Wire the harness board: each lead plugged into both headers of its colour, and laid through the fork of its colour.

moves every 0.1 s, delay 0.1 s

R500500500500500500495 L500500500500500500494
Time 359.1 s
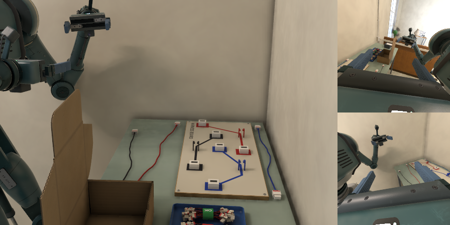C518 R428554508533507594594496467110e358603466 L439540578513506401401506487110e400603647

R501500500499500500500 L502501499498500500500
R503501501498500500492 L505502497496500499489
R505501502495500501500 L510503494492499497500
R508502503493500502495 L516505490488499496496
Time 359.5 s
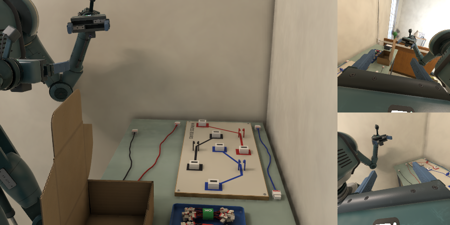C518 R429554508533509594594495467099e358603465 L440541577513502401401507487099e399604646

R511503504490500502500 L522506488483499495500
R514504505488500503494 L526506488478499494496
R516504506486499503500 L527502493475500494500
R517504506485499503495 L526496501474502494497
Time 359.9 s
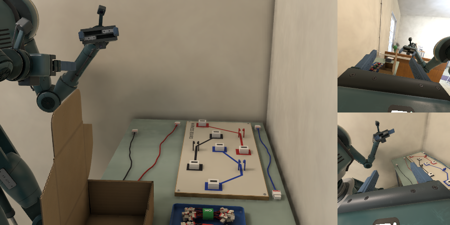C518 R433555510532522592595494468088e364597458 L448542573514479403402510484091e392611632

R517504506485500503500 L523488512474504495500
R517504506485500503495 L520482521474507496496e515495467
R516504506484500503500 L518476529473509496500
R517504505484500503494 L517472534474510496491
